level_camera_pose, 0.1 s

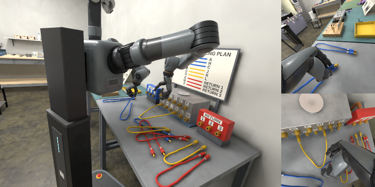R 143 266 875, -63 73 28, 66 69 -29, 48, tips 17 15 124, 26 79 125, 6 79 125, -13 40 67. L -32 361 1076, 23 94 24, 92 -13 -36, 9, tips 16 -32 123, 24 -57 126, 6 -57 124, -13 -42 57. Base. Camera 1279, 2 30 95, 100 -8 0
R536566469437573528566569471048t500500500i500500500m500500500r500500500 L492590519523594524592487464009t500500500i500500500m500500500r500500500 B500500500

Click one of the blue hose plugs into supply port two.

R528569477443578524573562471048r500500501 L489589522537590522589473463000t505467485i498523490m500515492r500501501
